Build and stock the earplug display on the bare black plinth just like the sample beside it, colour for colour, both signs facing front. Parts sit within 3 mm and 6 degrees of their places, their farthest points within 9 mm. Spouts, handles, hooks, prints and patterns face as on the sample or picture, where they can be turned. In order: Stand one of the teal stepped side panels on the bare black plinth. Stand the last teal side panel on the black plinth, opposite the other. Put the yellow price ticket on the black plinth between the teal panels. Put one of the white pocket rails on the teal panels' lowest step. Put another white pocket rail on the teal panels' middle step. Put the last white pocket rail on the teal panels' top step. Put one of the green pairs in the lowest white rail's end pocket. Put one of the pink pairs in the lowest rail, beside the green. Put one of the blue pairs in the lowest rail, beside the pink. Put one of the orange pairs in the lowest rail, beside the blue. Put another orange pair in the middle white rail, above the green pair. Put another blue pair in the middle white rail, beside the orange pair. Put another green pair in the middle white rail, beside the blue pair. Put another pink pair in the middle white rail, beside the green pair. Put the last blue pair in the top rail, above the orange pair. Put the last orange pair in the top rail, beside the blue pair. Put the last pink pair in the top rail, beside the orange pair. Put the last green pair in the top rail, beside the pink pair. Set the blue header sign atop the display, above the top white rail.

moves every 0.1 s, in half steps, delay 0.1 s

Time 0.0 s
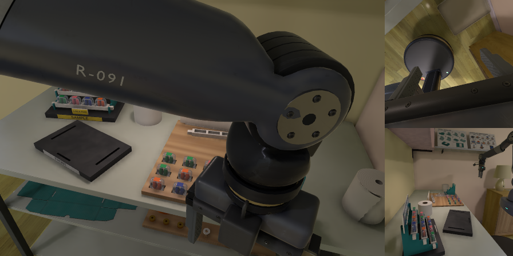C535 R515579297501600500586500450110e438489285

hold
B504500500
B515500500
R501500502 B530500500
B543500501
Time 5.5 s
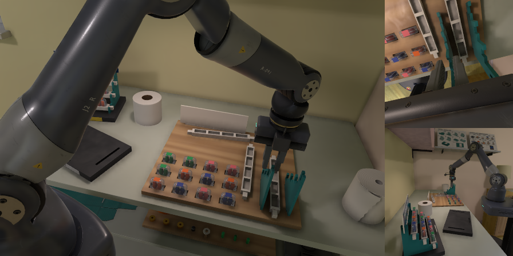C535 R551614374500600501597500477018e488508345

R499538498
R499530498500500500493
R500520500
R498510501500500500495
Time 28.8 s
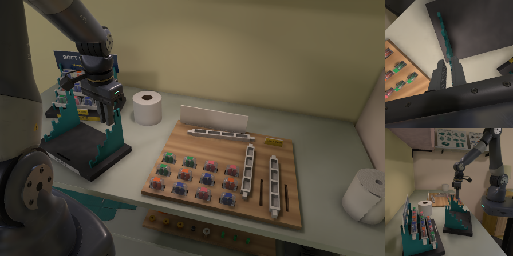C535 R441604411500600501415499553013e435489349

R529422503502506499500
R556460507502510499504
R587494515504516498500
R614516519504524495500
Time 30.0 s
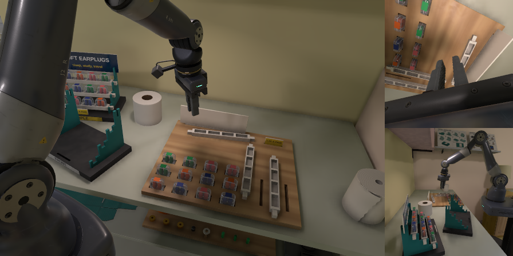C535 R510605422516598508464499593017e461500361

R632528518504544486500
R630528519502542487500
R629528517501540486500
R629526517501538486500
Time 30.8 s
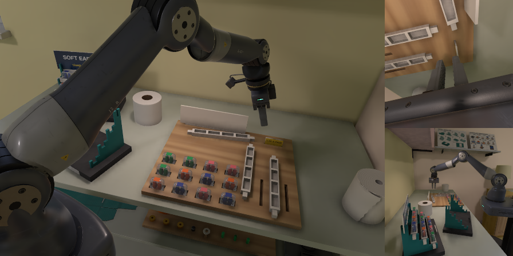C535 R566618430532594495518499598017e490535377

R554544508500510496500
R521542505
R505524502
hold
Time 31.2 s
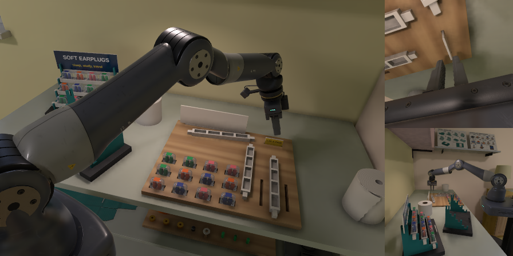C535 R574626431534594493523499597017e495548380

hold
hold
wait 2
R496498500
hold
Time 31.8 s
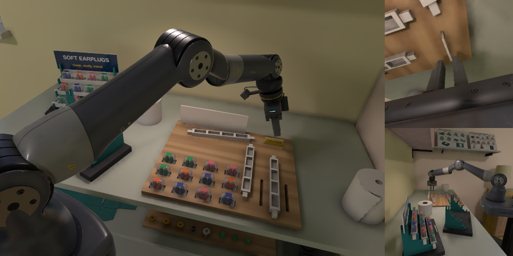C535 R573626432534594493523499597017e495547380

hold
hold
R500510500
R502522499
R502530499
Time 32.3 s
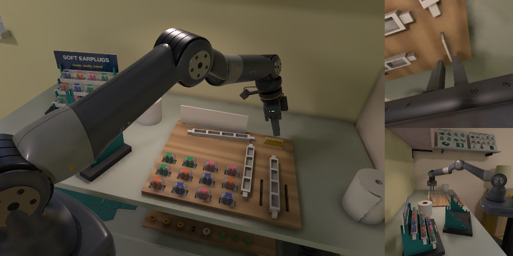C535 R573628432534594493522499597017e495549380

R502530499
R499528498
R499520498500500500497
R499514498
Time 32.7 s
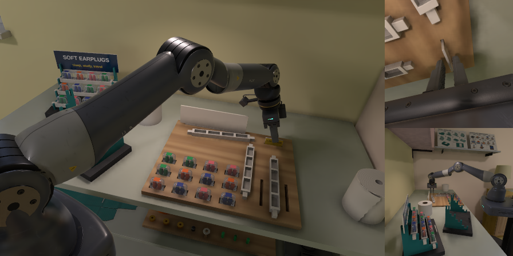C535 R574634432534594493522499597017e496553381

R499508498
R497502499500500500497
hold
R500498500500500500497
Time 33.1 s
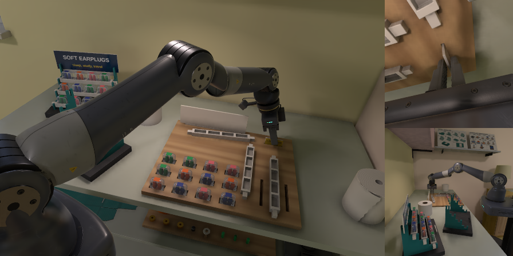C535 R574636432534594493522499597011e496554381

hold
R499498498500500500497
hold
hold
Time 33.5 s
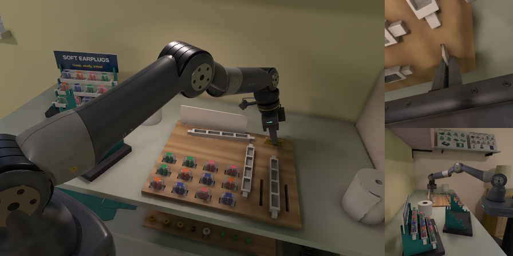C535 R574636432534594493522499597004e496554381

hold
hold
R499498498500500500508
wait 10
R500484500
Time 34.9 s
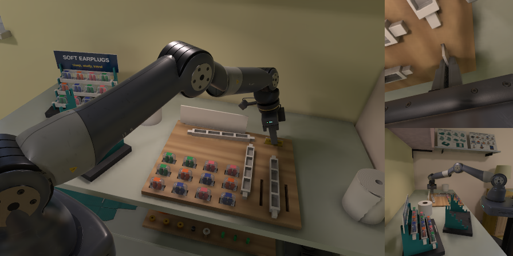C535 R574636432534594493522499597004e496554381

R500466500
R496444497
R490434494
R468438483500502500500
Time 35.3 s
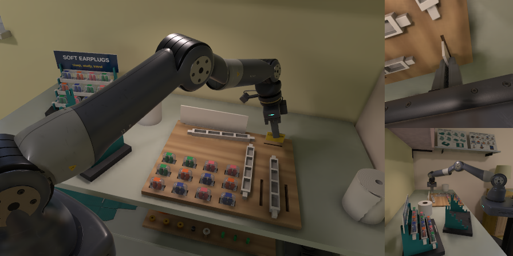C535 R573625432534594493522499597004e495547380

R440454468
R410472455500504500500
R393486448500506500500
R382490445500506500500
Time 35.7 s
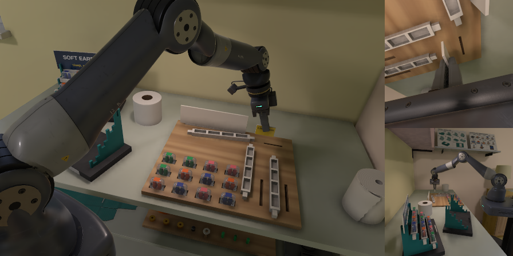C535 R555619423534594493525498597004e484524374

R380492448498506501500
R379492451498508501500
R379492456499508503500
R379492460499508503500
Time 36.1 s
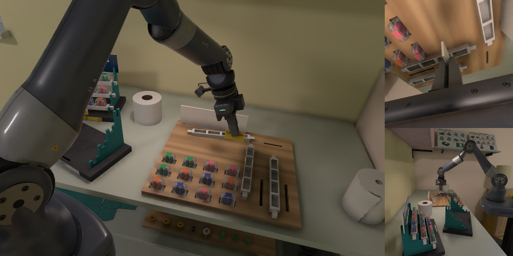C535 R529617412534594491530498595004e470508368

R377492464498508501500
R377490465498508501500
R375490469499510503500
R372492473499510503500
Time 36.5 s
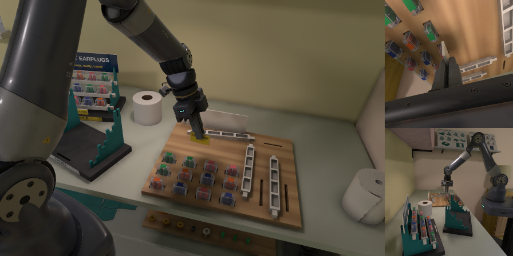C535 R502615405533594489536498593004e455498362

R375494478498508501500
R372492482498508501500
R374492485499510503500
R374492490501510502500
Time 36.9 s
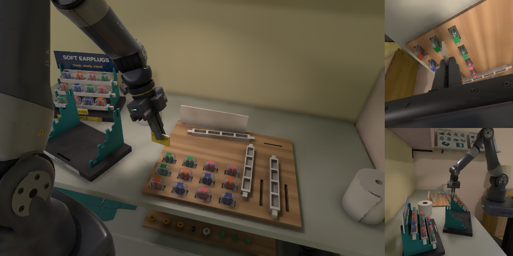C535 R474614401532594486542499591004e442493358

R375492494500508500500
R372494498498508501500
R369494501499508503500
R371500505499508503500
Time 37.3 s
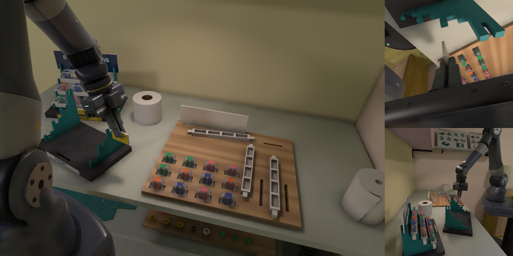C535 R446612400531594485547498588004e430492356

R370508508499508503500
R373524513498506501500
R381540515498504501500
R397556514501504502500
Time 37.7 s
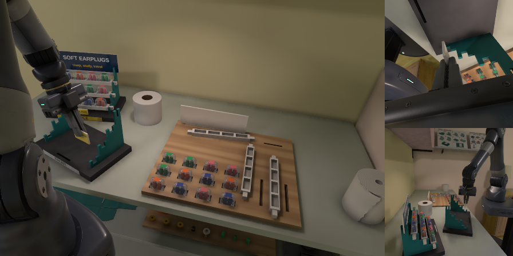C535 R419617402531594483551499586004e418496363

R416564513501504502500
R450558508
R478546505
R496524500
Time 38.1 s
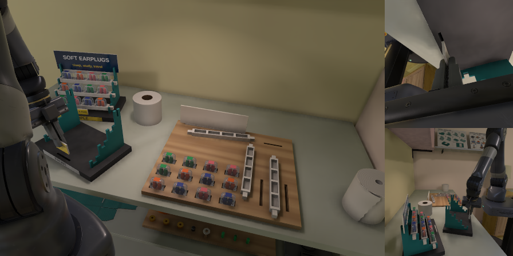C535 R407629404530594482553499585004e409504372

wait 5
R502500499
hold
R504500498
hold
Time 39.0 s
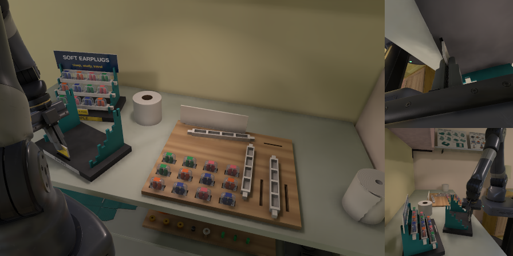C535 R407630404530594482553499585004e408504373

hold
R499502498
R496504497
R498504496
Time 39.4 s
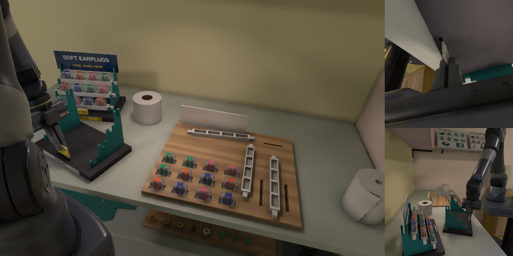C535 R407630404530594482553499585004e408505373

R501504497
R501504497
hold
hold
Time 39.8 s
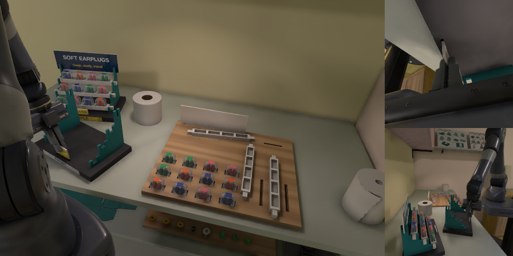C535 R407631403530594482553499585004e408505373

hold
R502506499
R502514499
R502516499
R502514499
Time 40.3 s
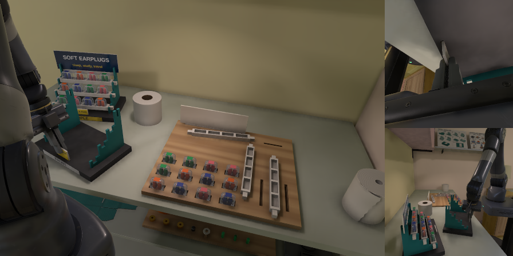C535 R407633403530594482553499585004e407507375

R502512499
R500508500
hold
R501500497
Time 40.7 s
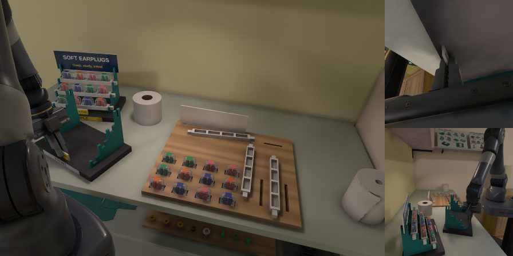C535 R407636404530594482553499585004e406508376

hold
hold
R502500499500500500510
R502500499500500500509
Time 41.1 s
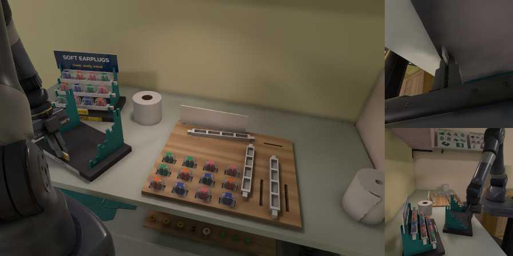C535 R407636403530594482553499585006e406508376

hold
hold
hold
hold
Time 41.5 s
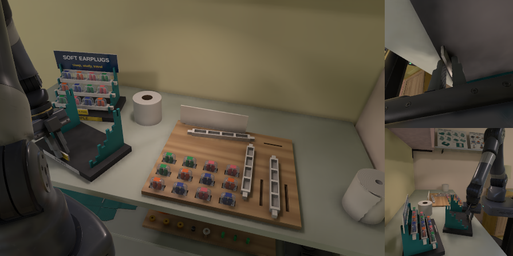C535 R407636403530594482553499585013e406508376

R502484499
R502466499
R504444498
R508428498500500500516
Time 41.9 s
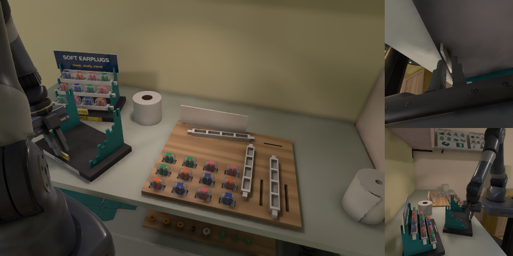C535 R407631403530594482553499585013e409504372

R531424495
R562430492501498502500
R592440490502494504500
R610454489502492504500
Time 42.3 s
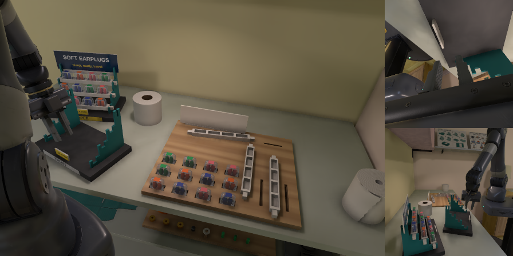C535 R416616402529594484552499586029e419494360

R621466493502492504500
R628476498502490504500
R628490502503488505500
R628500507503486505500
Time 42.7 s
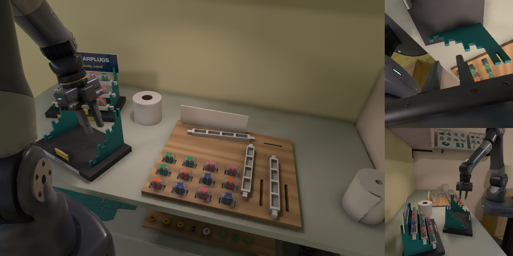C535 R443609402526596487545500589029e432490353

R625504513503486505500
R628504520506486506500
R624504525506486506500
R625504531504484507500
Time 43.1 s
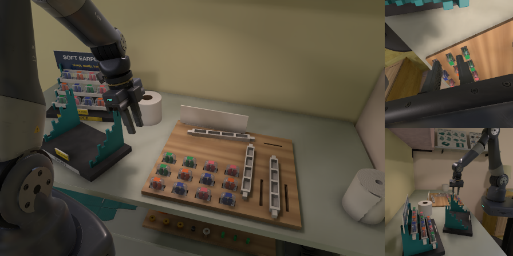C535 R470610405522597492536499593029e443492355

R623504536502484508500
R623506539503486505500
R619506545503486505500
R615506550503486505500
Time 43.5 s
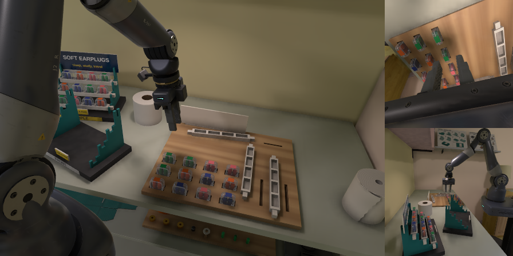C535 R497610413517598496526499597029e457498362

R618506555501486506500
R612504558501488506500
R608504563503490505500
R604506565502492504500
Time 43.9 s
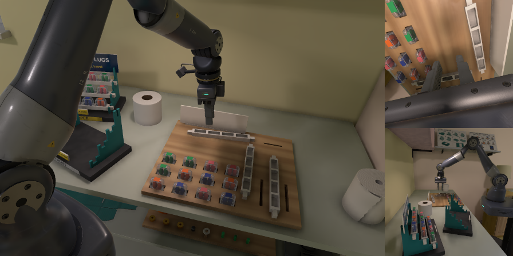C535 R522611425512599498516500599029e472512371

R590516559502494504500
R568530548503494501500
R543554529
R516572512
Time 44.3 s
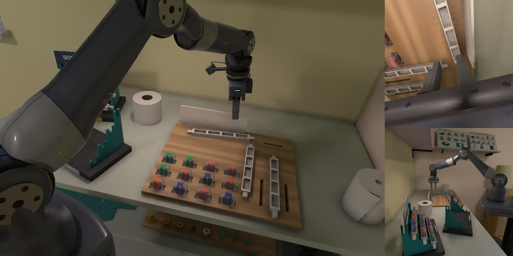C535 R540616437510600500511499599029e484529379

R504566503500500500500
R500548500
R499522498
R497506499
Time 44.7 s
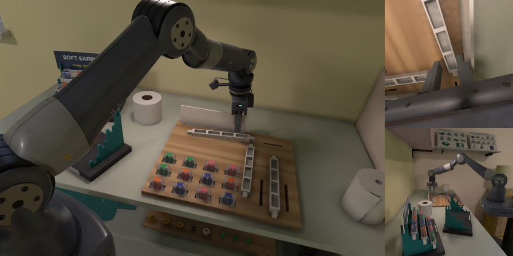C535 R541629438509600499511500599029e486535381

hold
hold
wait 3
R498498496
hold
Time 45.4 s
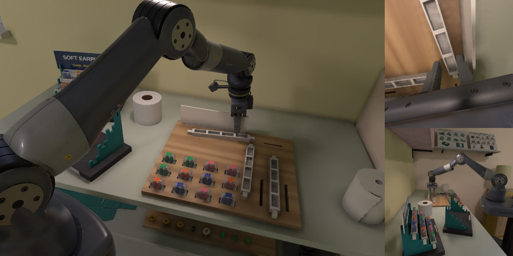C535 R541629438509600500511499599029e486535381

hold
hold
R497510499
R497524499
R499532498501500502500
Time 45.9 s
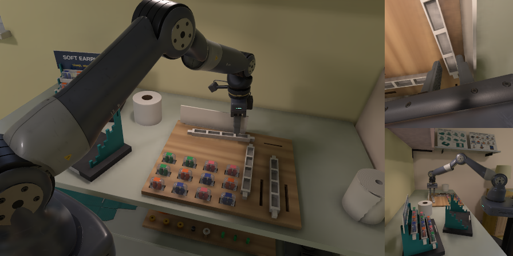C535 R541631438509600500511499599029e486536382

R499532498
R499524498
R499514498
hold
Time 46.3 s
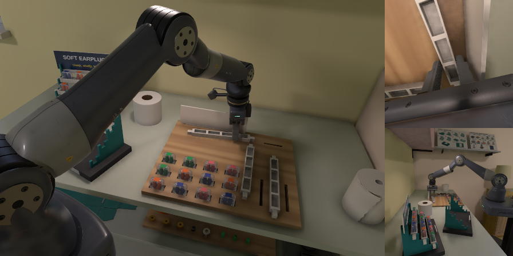C535 R541637438509600500511499599029e487539383

R499500498
R499500498502500499497
hold
R499498498500500500497
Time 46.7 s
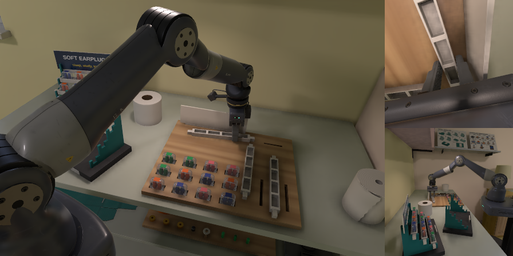C535 R541638438509600501511498599026e487539383

hold
R500498500500500500497
hold
hold
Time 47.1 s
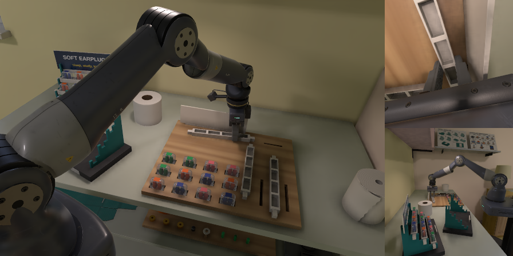C535 R541638438509600500511499599024e487539383

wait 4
R499482498
R500464500
R500438500
R500416500
R495398498
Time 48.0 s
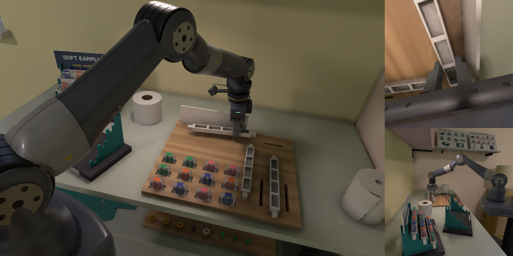C535 R541628439509600500511499599024e485532380

R486396496500502500500
R458418489500504500500
R425446479500506500500
R398464470501508502500
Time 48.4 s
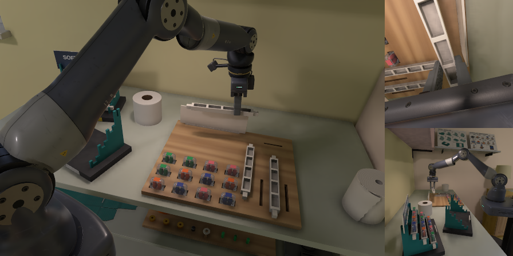C535 R534609437509600500513498599024e477518375

R381474464499510503500
R373476461499512503500
R374478463499514503500
R374478463499516503500
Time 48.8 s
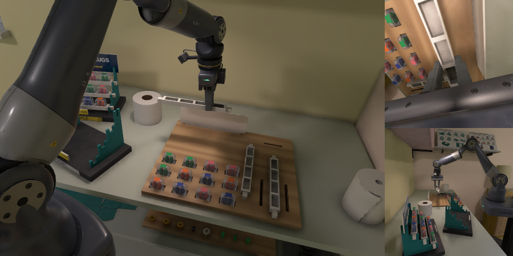C535 R508603429508600500521498598024e461503367

R371478462499516503500
R371476462499516503500
R371478462499516503500
R374484463499516503500
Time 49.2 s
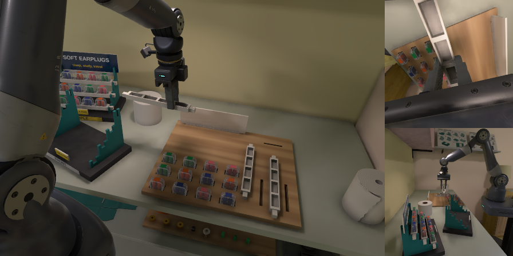C535 R480599421507600499533499594024e447493357

R374488463500516504500
R372492464500516504500
R372498464499516503500
R377516465499514503500
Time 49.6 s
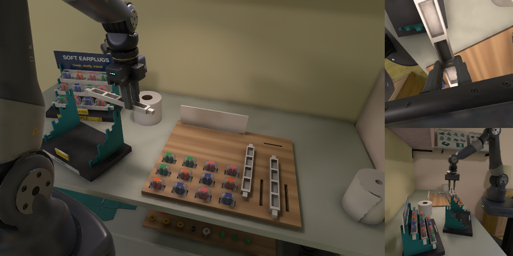C535 R452597413505600498544499590024e436488347

R380534466499512503500
R391556470501510502500
R404578472502508504500
R432594479
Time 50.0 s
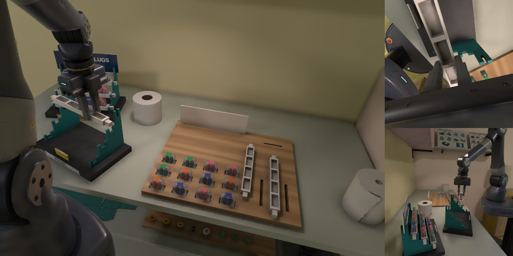C535 R427607405505600498551499586024e428489349

R462598488499502503500
R485580497
R497552499
R502524499
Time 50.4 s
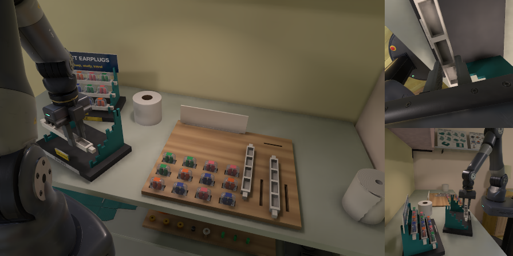C535 R420625403504600497553500585024e425495363

R502506499
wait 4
R502500499
hold
R502500499
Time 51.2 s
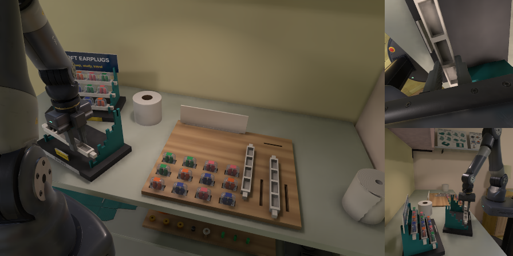C535 R420628404503600498553500585024e425496364

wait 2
R502502499
R502506499
R502506499
R502506499
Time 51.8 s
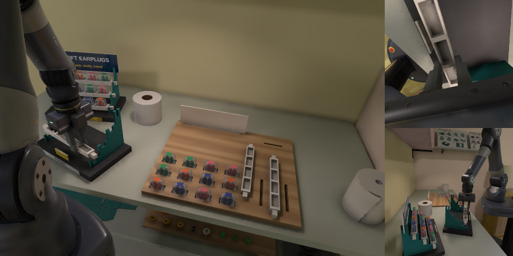C535 R420629404503600498553500585024e425496365

R502510499
R501510497
R499506498
hold
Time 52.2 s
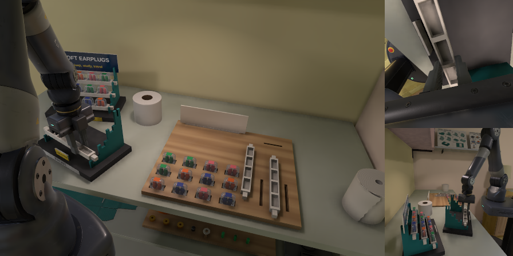C535 R420631404504600498553500585024e424498367

hold
R502498499
hold
R503502496
R503504496
R503508496
